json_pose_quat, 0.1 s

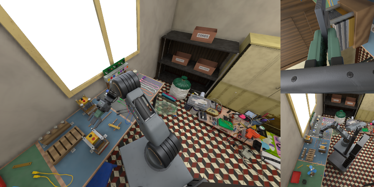R 436 276 160, -47 79 -40, 20 -34 -92, 7. Base. Camera 12 134 763, 61 -27 -75, -41 -91 0
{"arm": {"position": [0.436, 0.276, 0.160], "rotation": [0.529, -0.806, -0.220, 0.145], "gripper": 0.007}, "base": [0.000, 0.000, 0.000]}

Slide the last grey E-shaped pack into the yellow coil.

{"arm": {"position": [0.403, 0.256, 0.157], "rotation": [0.607, -0.749, -0.204, 0.167], "gripper": 0.004}}
